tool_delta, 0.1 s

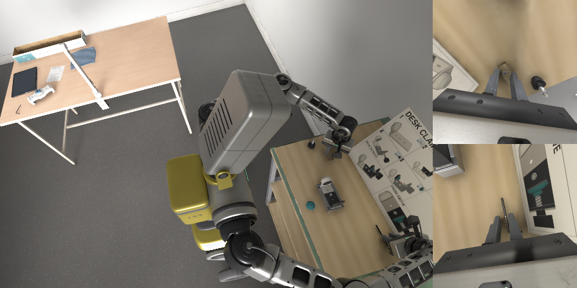R 503 1044 188, -10 91 41, 97 0 24, 17. L 384 1055 546, 0 100 0, -85 0 53, 24. Base. Camera 1106, -10 86 51, 99 11 0

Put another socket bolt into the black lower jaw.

R500500500500500500500 L500499507500500500500 B500500500
